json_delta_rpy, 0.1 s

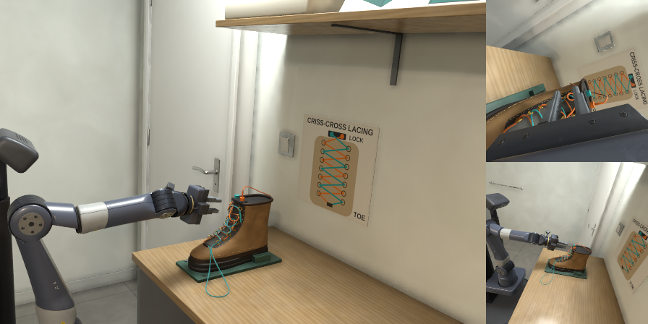R 534 27 192, 94 26 -22, 24 -5 97, 24. Base. Camera -205 -1167 642, 56 80 -21, 83 -56 6

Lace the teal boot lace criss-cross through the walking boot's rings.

{"arm": {"position": {"x": 0.2, "y": -17.9, "z": 1.6}, "rotation": {"roll": 3.7, "pitch": 2.7, "yaw": 1.7}}}
